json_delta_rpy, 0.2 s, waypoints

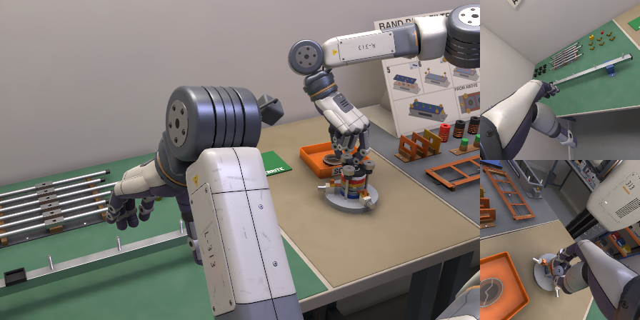R 534 -99 92, 0 -1 -100, -99 -11 0, 15, tips 12 31 123, 24 60 125, 6 63 125, -10 43 55, -22 41 51. L 439 445 242, 0 0 -100, -100 0 0, 96, tips 15 12 123, 21 -106 124, 4 -106 125, -13 -107 122, -28 -104 102. Base. Camera -8 771 665, 61 -62 -50, -72 -70 -1

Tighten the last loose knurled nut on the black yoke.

{"right": {"position": {"x": -0.6, "y": 1.8, "z": 0.0}, "rotation": {"roll": 0.4, "pitch": -0.2, "yaw": -20.0}, "grip": 0.00, "thumb": {"thumb_x": 4.0, "thumb_y": 21.7, "thumb_z": -7.8}, "index": {"index_x": -2.1, "index_y": -9.4, "index_z": -3.3}, "middle": {"middle_x": -0.4, "middle_y": -12.8, "middle_z": -5.7}, "ring": {"ring_x": -0.3, "ring_y": -0.5, "ring_z": 0.1}, "little": {"little_x": 0.4, "little_y": 0.0, "little_z": 0.0}}, "left": {"position": {"x": -0.4, "y": 0.7, "z": -0.1}}, "base": {"forward": -0.1, "left": -0.1, "turn_left": 0.0}}
